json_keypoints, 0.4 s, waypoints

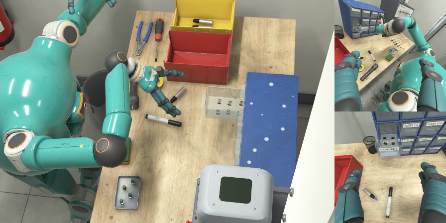R 508 34 1130, 77 0 -63, 0 -100 -1, 126, tips 0 -75 146, 12 74 147, -12 74 147. L 203 253 1280, 48 -80 -38, -73 -60 34, 126, tips 0 75 145, 12 -74 147, -12 -74 147. Camera 735 -928 2654, -14 50 -86, 99 14 -8
{"right": {"points": [414.9, 33.6, 1206.1, 508.1, 106.9, 1130.6, 507.3, -39.2, 1129.4], "thumb": [0.0, -74.8, 145.6], "index": [11.5, 74.4, 146.6], "middle": [-11.5, 73.8, 146.8]}, "left": {"points": [146.3, 348.1, 1325.0, 150.1, 209.1, 1304.8, 256.5, 296.1, 1255.1], "thumb": [0.0, 75.2, 145.4], "index": [11.5, -74.1, 146.5], "middle": [-11.5, -74.1, 146.5]}}

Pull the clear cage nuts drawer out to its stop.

{"done": true}
